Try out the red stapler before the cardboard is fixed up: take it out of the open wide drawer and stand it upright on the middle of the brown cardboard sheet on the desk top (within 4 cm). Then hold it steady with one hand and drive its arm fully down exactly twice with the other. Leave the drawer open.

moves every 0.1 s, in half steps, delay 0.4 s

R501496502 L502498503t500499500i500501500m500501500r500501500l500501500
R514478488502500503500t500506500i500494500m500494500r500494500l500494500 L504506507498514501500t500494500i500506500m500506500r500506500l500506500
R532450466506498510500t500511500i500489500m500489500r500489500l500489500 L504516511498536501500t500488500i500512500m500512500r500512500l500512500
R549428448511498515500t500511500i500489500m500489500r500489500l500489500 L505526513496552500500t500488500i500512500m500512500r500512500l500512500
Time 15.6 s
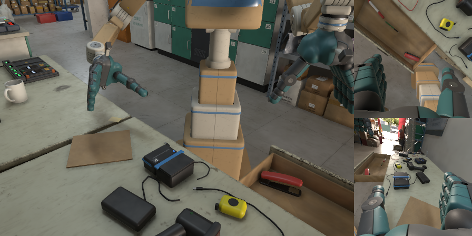C530 R446602463548530417417484446157t500404681i543593684m514593684r486593684l457593684e427560596 L590582416500600500400500506156t500597680i543407683m514407683r486407683l457407683e609543492

R555418439512498516500t500510499i500489500m500489500r500489500l500489500 L505530513494560501500t500490500i500511500m500511500r500511500l500511500
R554418437512498516500t500509499i500489500m500489500r500489500l500489500 L504532516495562503500t500490499i500511500m500511500r500511500l500511500
R553418438512498518500t500510499i500489499m500489499r500489499l500489499 L504530519497562502500t500490500i500511500m500511500r500511500l500511500
R553416438512498518500t500510499i500490499m500490499r500490499l500490499 L504532519497562502500t500490500i500511500m500511500r500511500l500511500
R553416438512498516500t500510500i500489500m500489500r500489500l500489500 L504530516497562504500t500490500i500511500m500511500r500511500l500511500
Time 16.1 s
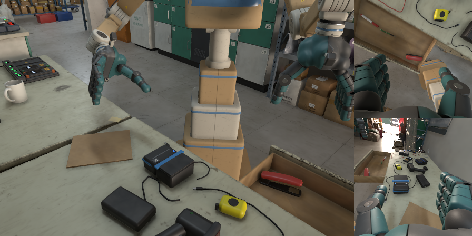C530 R453591454546538420419481444142t500414681i543582684m514582684r486582684l457582684e425559591 L591586418500600498407500536141t500586681i543419684m514419684r486419684l457419684e610547495

R556416436510498517500t500511500i500488500m500488500r500488500l500488500 L506530515498562505500t500490500i500510500m500510500r500510500l500510500
R557416438510498517500t500511500i500488500m500488500r500488500l500488500 L506530515498562505500t500490500i500504500m500504500r500504500l500504500
R557416438512498516500t500511500i500495500m500495500r500495500l500495500 L506532515497560504500t500496500i500499500m500499500r500499500l500499500
R557416438511496519500t500511500i500495500m500495500r500495500l500495500 L504532516497562504500t500496500i500503500m500503500r500503500l500503500
R558416440511496519500t500502500i500498500m500498500r500498500l500498500 L504530516498562505500t500499500i500502500m500502500r500502500l500502500
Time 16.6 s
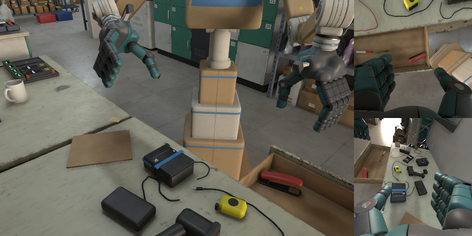C530 R469567434540555427425474440109t500429681i543563684m514563684r486563684l457563684e429560558 L591597422494600496449500586109t500571681i543437684m514437684r486437684l457437684e613556502

R557416438510498517500t500509500i500494500m500494500r500494500l500494500 L504530516501562506500t500497500
R556418441510498517500t500504500i500498500m500498500r500498500l500498500 L506530515501560506500t500500499
R552424446510498517500t500507500i500497500m500497500r500497500l500497500 L505526513500558504500t500490500i500504500m500504500r500504500l500504500
R547430453509498516500t500515499i500494500m500494500r500494500l500494500 L503524514500554504500t500499500i500501500m500501500r500501500l500501500
R541438459507498512500t500500499i500501500m500501500r500501500l500501500 L502520512501546502500t500496500i500502500m500502500r500502500l500502500
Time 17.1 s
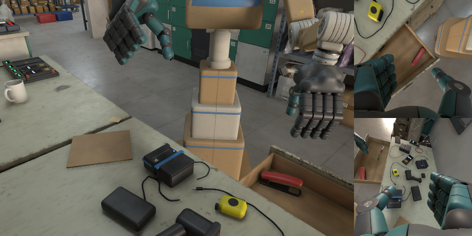C530 R484546415532568434431469435090t500439681i543555684m514555684r486555684l457555684e447553521 L592606426488599501507500600101t500566681i543439684m514439684r486439684l457439684e615559505

R527458474503500510500t500497500i500502500m500502500r500502500l500502500 L503512510501530502500t500501500i500499500m500499500r500499500l500499500
R511480491 L498502505
L499496503500502500500
L497496504
hold
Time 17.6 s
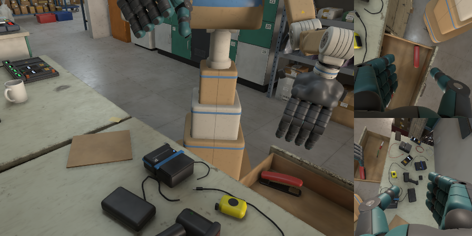C530 R495530403524577441436467430078t500448680i543552684m514552684r486552684l457552684e463538501 L593613428487599508549500587095t500562681i543441684m514441684r486441684l457441684e615559505

hold
L502496503
R498496505 L500494504
R498494505 L500494504
L500494504
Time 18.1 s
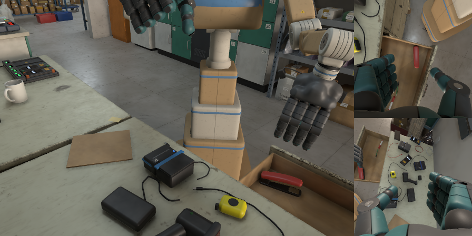C530 R495529402523577441436466431085t500443681i543554684m514554684r486554684l457554684e466536499 L593614429486599508551500586096t500562681i543441684m514441684r486441684l457441684e615559505

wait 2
R501498502 L501498502
R499504503e503504496 L501504502e497498490
R499516503e503516496 L499516503e497512490
R499530503e503528496 L500530504e497526490
R501540502e503538496 L500538504e497534490
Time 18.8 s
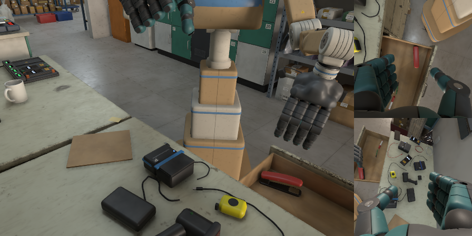C530 R495529402523577441436466431085t500443681i543554684m514554684r486554684l457554684e466536499 L593613429486599508551500586096t500562681i543441684m514441684r486441684l457441684e615559505

R501548502e503546498 L499548503e495538491
R502548503e503546498 L499550503e495538491
R500544504e503544498 L499544503e497536490
R500540504e503540496 L502540503e497536490
R499538503e502538495 L501538502e497534490
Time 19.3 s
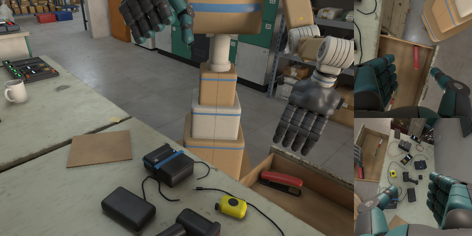C530 R495538402523577441436466431085t500443681i543554684m514554684r486554684l457554684e466545499 L593622429486599508551500586096t500562681i543441684m514441684r486441684l457441684e615568505

R501536502e502536495 L499536503e497534490
R501538502e502538495 L499536503e497534490
R500536504e502538495 L499536503e497534490
R500534504e502536495 L501536502e499534489
R499536503e501536493 L501536502e499534489
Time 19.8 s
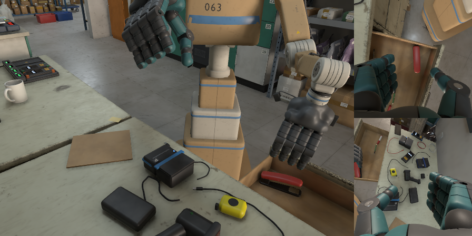C530 R495550402523577441436466431085t500443681i543554684m514554684r486554684l457554684e465556499 L593634429486599508551500586096t500562681i543441684m514441684r486441684l457441684e615578505

R501538502e502538495 L501536502e497536490
R501538502e502540495 L500536504e497538490
R499532503e501536493 L499532503e499536489
R500522504e499530489 L499526503e500536488
R500510504e501518490 L501512502e499522489
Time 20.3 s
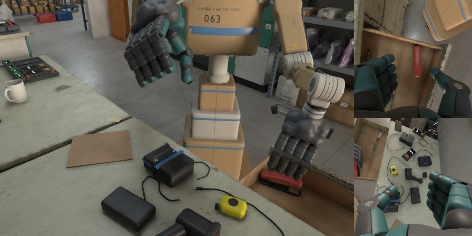C530 R495561402523577441436466431085t500443681i543554684m514554684r486554684l457554684e465567498 L593645429486599508551500586096t500562681i543441684m514441684r486441684l457441684e615590505

hold
hold
hold
hold
hold
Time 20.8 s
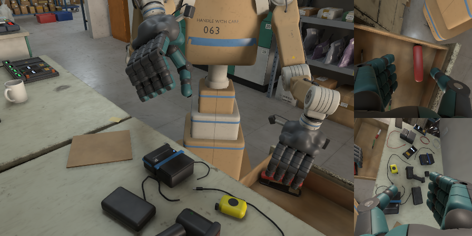C530 R495569402523577441436466431085t500443681i543554684m514554684r486554684l457554684e464577497 L593653429486599508551500586096t500562681i543441684m514441684r486441684l457441684e616601505

L498500522t500497500i500504500m500504500r500504500l500504500
L498500538t500496500
L500500530i500504500m500504500r500504500l500504500
Lt500496500i500503500m500503500r500503500l500503500
L501498502500498500500t500495500
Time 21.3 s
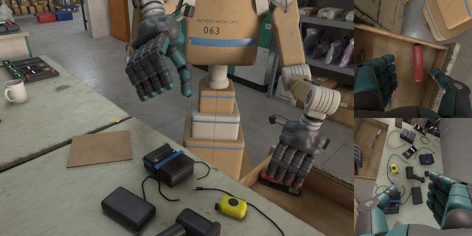C530 R495569402523577441436466431085t500443681i543554684m514554684r486554684l457554684e464577497 L593653429486599508551500586096t500562681i543441684m514441684r486441684l457441684e616601505

Lt500499500
Lt500496500i500502500m500502500r500502500l500502500
Lt500489499i500505500m500505500r500505500l500505500
L496498500t500497500i500501500m500501500r500501500l500501500
L472510495i500501500m500501500r500501500l500501500
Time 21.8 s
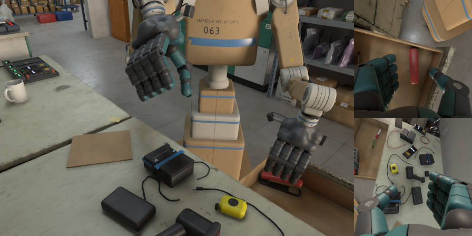C530 R495569402523577441436466431085t500443681i543554684m514554684r486554684l457554684e464577497 L593654434486599508550500586087t500558681i543445684m514445684r486445684l457445684e617605509

L451524491t500497500i500506500m500506500r500506500l500506500
L463534495500498500500t500491500i500512500m500512500r500512500l500512500
L489534504t500488500i500512500m500512500r500512500l500512500
L503536510t500488500i500512500m500512500r500512500l500512500
L507532508t500488500i500513500m500513500r500513500l500513500
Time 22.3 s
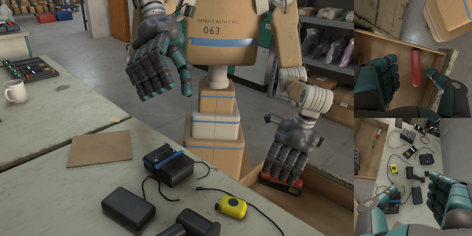C530 R495569402523577441436466431085t500443681i543554684m514554684r486554684l457554684e464577497 L588657433486599508550500587078t500553681i543449684m514449684r486449684l457449684e612604508

L504528507t500487500i500513500m500513500r500513500l500513500
R501498502 L502524508t500487500i500513500m500513500r500513500l500513500
L502520508t500501500i500513500m500513500r500513500l500513500
L502524508t500496499i500501499m500501499r500501499l500501499
L501524506498500501500t500497499
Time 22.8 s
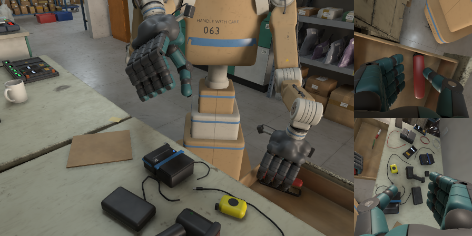C530 R495569402523577441436466431085t500443681i543554684m514554684r486554684l457554684e464577497 L587666433486599508549500587047t500540681i543466684m514466684r486466684l457466684e611606510

L502520508i500495499m500495499r500495499l500495499
hold
L499516503
L495516491497504502500
L489516476497508502500
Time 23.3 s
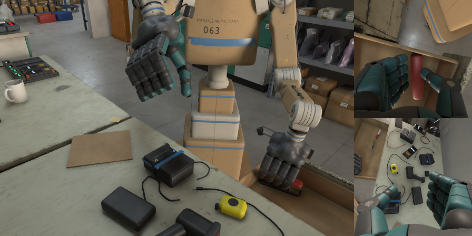C530 R495569403523577441436466431085t500443681i543554684m514554684r486554684l457554684e464577497 L587668435488599509550498587033t500533679i543475683m514475683r486475683l457475683e610606510

L480516465495510503500
L475516459493512504500
L476516461493514504500
L477516472493512504500
L481516483
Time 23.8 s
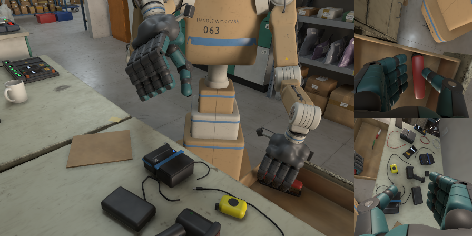C530 R495569403523577440436466431085t500443681i543554684m514554684r486554684l457554684e464577497 L586668433488599511553497585041t500540680i543473683m514473683r486473683l457473683e609604508

L490516494
hold
hold
hold
hold
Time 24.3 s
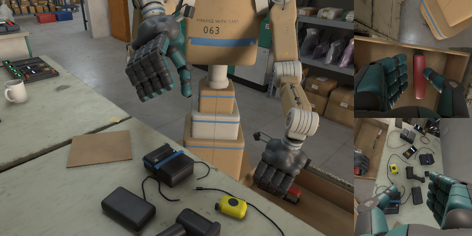C530 R495569402523577441436466431085t500443681i543554684m514554684r486554684l457554684e465577496 L582668426490599513559496580043t500542680i543473683m514473683r486473683l457473683e605596499

hold
hold
hold
hold
hold
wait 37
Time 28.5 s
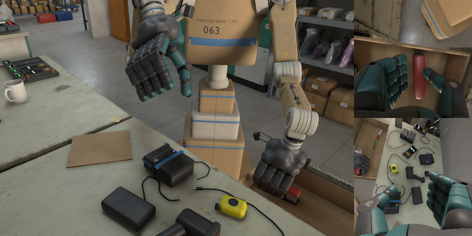C530 R495569403523577441436466431085t500443681i543554684m514554684r486554684l457554684e464577497 L582668426490599512559496580043t500541680i543473683m514473683r486473683l457473683e605596499

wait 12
L500496504
L504474507t500495500i500496500m500496500r500496500l500496500
L508460507492500511500t500504501i500486501m500486501r500486501l500486501
L508452507493500516500t500515501i500479501m500479501r500479501l500479501
L511462508492498523500t500516500i500481500m500481500r500481500l500481500
L515478506491496528500t500512500
L517490506493496532500
L516492505493498532500
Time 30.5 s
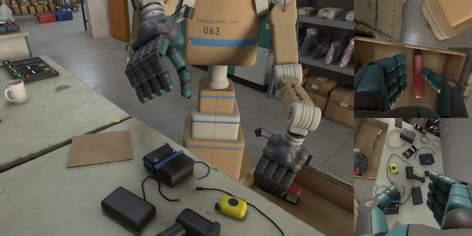C530 R495570402523577441436466431085t500443681i543554684m514554684r486554684l457554684e464577497 L582663426487599509559501580043t500538680i543468683m514468683r486468683l457468683e607599502

L515490506492498527500
L512490505492496523500
L509492504493496520500
L507494505495498516500
L504496503499500510500
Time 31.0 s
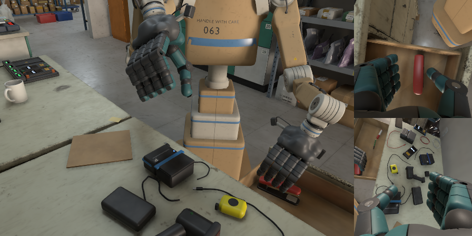C530 R495569402523577441436466431085t500443681i543554684m514554684r486554684l457554684e464577497 L586657427460592500554523581077t500552680i543450683m514450683r486450683l457450683e624604510

hold
hold
hold
L497522504497498502500t500497500i500503500m500503500r500503500l500503500
L497548502493498504500t500492500i500508500m500508500r500508500l500508500
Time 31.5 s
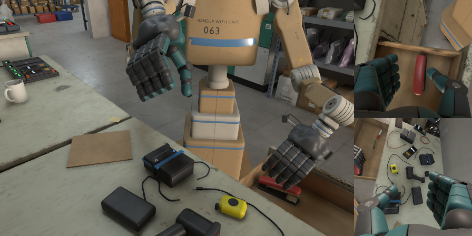C530 R495569402523577441436466431085t500443681i543554684m514554684r486554684l457554684e464577497 L588656427447585496548534581078t500553680i543450683m514450683r486450683l457450683e630605513

L497558504495498503500t500488500i500512500m500512500r500512500l500512500
L498550501t500488500i500512500m500512500r500512500l500512500
L499540503t500488500i500512500m500512500r500512500l500512500
L499528503500500500500t500488500i500512500m500512500r500512500l500512500
L499512503t500488500i500512500m500512500r500512500l500512500
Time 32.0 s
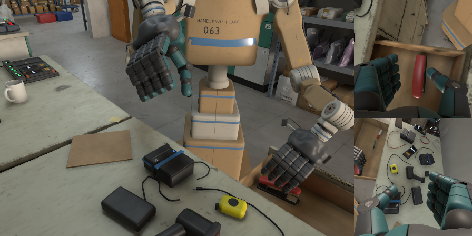C530 R495569402523577441436466431085t500443681i543554684m514554684r486554684l457554684e464577497 L588662427446584494547536580073t500551680i543452683m514452683r486452683l457452683e629606515

L499496503t500488500i500512500m500512500r500512500l500512500
L501476502t500488500i500511500m500511500r500511500l500511500
L503458501t500498499i500499500m500499500r500499500l500499500
L505440497t500493497i500500499m500499499r500499499l500500499
L508426493t500484493i500503497m500503497r500503497l500503497
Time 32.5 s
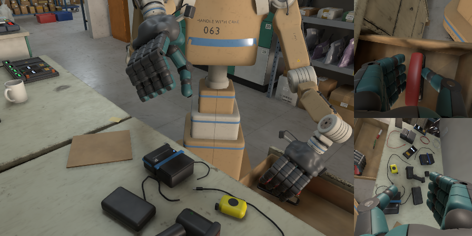C530 R495569402523577441436466431085t500443681i543554684m514554684r486554684l457554684e464577497 L587672427445583493546537580035t500534681i543473683m514473683r486473683l457473683e627607515

L509416492t500479492i500507497m500507497r500508497l500507497
L511416491t500482493m500507498
L511424491t500481494i500509498m500509498r500510498l500509498
L508434493
L503460498
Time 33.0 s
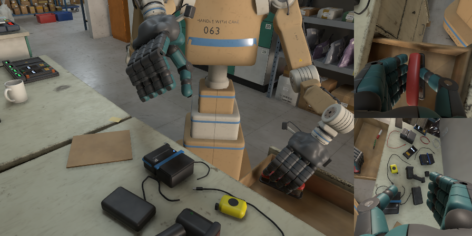C530 R495569402523577441436466431085t500443681i543554684m514554684r486554684l457554684e464577497 L589661426446584492546537580026t500528680i543476683m514476683r486476683l457476683e630606514

Lt500481493r500509497
hold
hold
hold
L473462492497500499500
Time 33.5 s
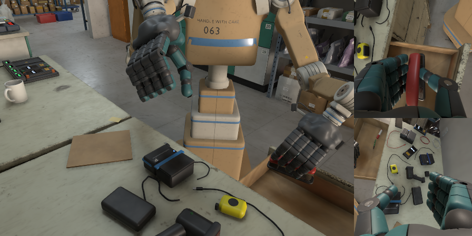C530 R495569402523577441436466431085t500443681i543554684m514554684r486554684l457554684e464577497 L591643424446584492546537580024t500527679i543477683m514477683r486477683l457477683e635601510

L447430484496500500500
L430410477493500499500
L428406478493500499500
L426402478492500502500
L427404477494500501500
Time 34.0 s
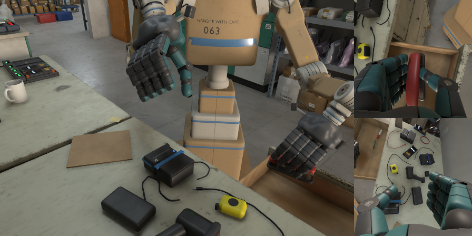C530 R495569402523577441436466431085t500443681i543554684m514554684r486554684l457554684e464577497 L589641423445583492546538580024t500527679i543477683m514477683r486477683l457477683e634601510

L427406477494500501500
L426404478494502501500
L428404478491502500500
L428406478491500500500
L431410479494500501500
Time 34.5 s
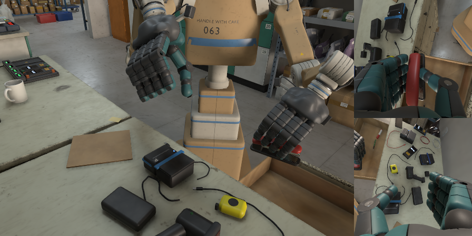C530 R495569402523577441436466431085t500443681i543554684m514554684r486554684l457554684e464577497 L569617416445583487546543578024t500527679i543477683m514477683r486477683l457477683e622595499

L436414481494500501500
L446424485494500501500
L457438489494500501500
L476464495
L496486500
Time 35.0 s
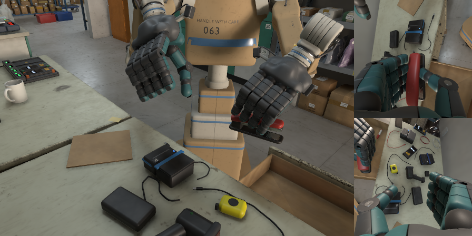C530 R495569402523577441436466431085t500443681i543554684m514554684r486554684l457554684e464577497 L549592409445582483547547575024t500527679i543477683m514477683r486477683l457477683e608582488

hold
hold
hold
hold
hold
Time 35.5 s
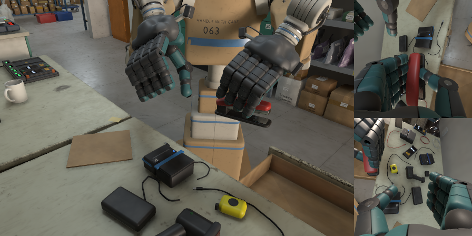C530 R495569402523577441436466431085t500443681i543554684m514554684r486554684l457554684e464577497 L539580406445581480547550573024t500527679i543477683m514477683r486477683l457477683e600573483

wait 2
R502498503 L505498504
R501508502e503508496 L505508504e500504496
R501522502e502522495 L502520503e499516494
R501534502e502534495 L501534502e498530492
R503540501e502542495 L501540502e498536492
R504548503e503548496 L502548503500500500500e499542494
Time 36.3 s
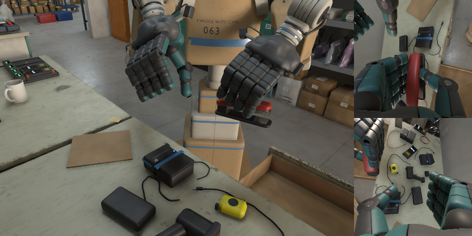C530 R495569402523577441436466431085t500443681i543554684m514554684r486554684l457554684e464577497 L540580406445581479546550573024t500527679i543477683m514477683r486477683l457477683e601573484

R502544503e502544495 L502542503e499540494
R502538503500500500500e501540493 L502536503e500536491
R502534503e501538493 L502532503500500500500e500534491
R502534503e500538491 L502534503e500534491
R501534502e500538491 L502534503e500536491
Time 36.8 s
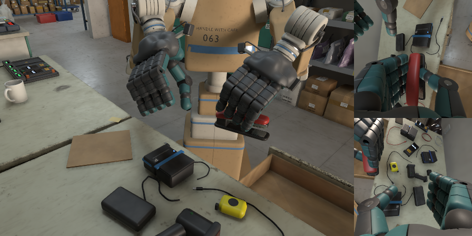C530 R495580402523577441436466431085t500443681i543554684m514554684r486554684l457554684e464588497 L540591406445581480546550573024t500527679i543477683m514477683r486477683l457477683e601584483

R501534502e500538491 L502534503e500536491
R501534502e500538491 L501534502e500536491
R501532502e500538491 L501532502e499536489
R502536503e500540491 L502534503e501538490
R502536503e500540491 L502532503e501538490
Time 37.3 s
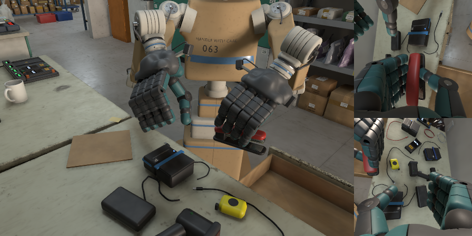C530 R495592402523577441436466431085t500443681i543554684m514554684r486554684l457554684e463600496 L540602406445581480546550573024t500527679i543477683m514477683r486477683l457477683e601597482

R502536503e500542491 L502534503e501540490
R501534502e501540490 L501534502e500540488
R501534502e499540489 L502534503e500540488
R501534502e499542489 L502534503e500542488
R502528503e498540488 L502530503e502540487
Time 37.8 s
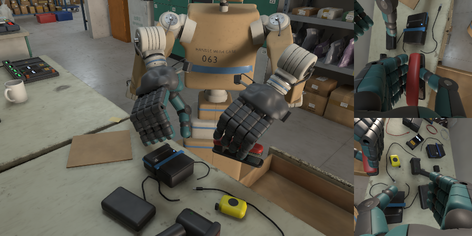C530 R495603402523577441436466431085t500443681i543554684m514554684r486554684l457554684e462611494 L540613406445581480546550573024t500527679i543477683m514477683r486477683l457477683e601609481

R502520503e498532485 L501518502t500482494m500509497r500510497e501532486
Re501516490 L501504502e500514488
R502496503 L502496503
hold
hold
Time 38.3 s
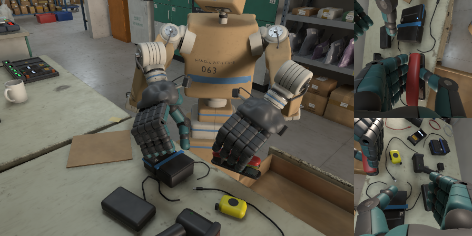C530 R495613402523577441436466431085t500443681i543554684m514554684r486554684l457554684e460623492 L540624406445581480546550573024t500527679i543477683m514477683r486477683l457477683e601622478

hold
hold
L501522502499500498500
L501544502498498497500
L501550502498498497500
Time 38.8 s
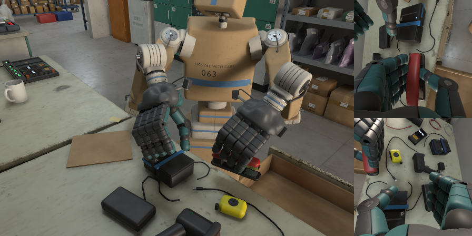C530 R495614403523577441436466431085t500443681i543554684m514554684r486554684l457554684e460625491 L540624406445581480546550573024t500528679i543478683m514478683r486477683l457478683e602624477

L501540502
L501534502
L502528503
L500518504
L502510503
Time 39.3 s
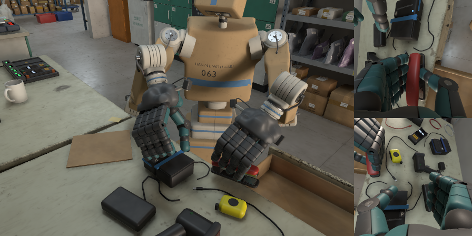C530 R495614402523577441436466431085t500443681i543554684m514554684r486554684l457554684e460625491 L539633406447582479547550573024t500528679i543478683m514478683r486478683l457478683e600629480

L501506502
L501506502
hold
hold
Lt500486495i500506498m500507497r500507497l500506498
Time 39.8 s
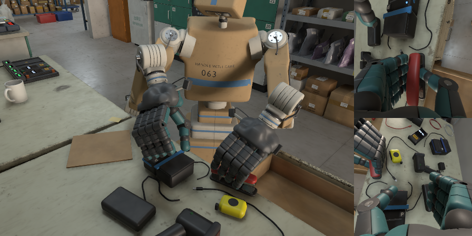C530 R495614403523577441436466431085t500443681i543554684m514554684r486554684l457554684e460625491 L540640406446581478547550573024t500527679i543478683m514478683r486478683l457478683e600633483

Lt500495499i500502499m500502499r500502499l500502499
Lt500501500i500499500m500499500r500499500l500499500
Lt500501500i500499500m500499500r500499500l500499500
Lt500502500i500498500m500498500r500498500l500498500
L499504503t500503500i500498500m500498500r500498500l500498500
Lt500507500i500493500m500493500r500493500l500494500
Lt500515501i500488500m500487500r500488500l500488500
Lt500521501i500487500m500484500r500487500l500487500
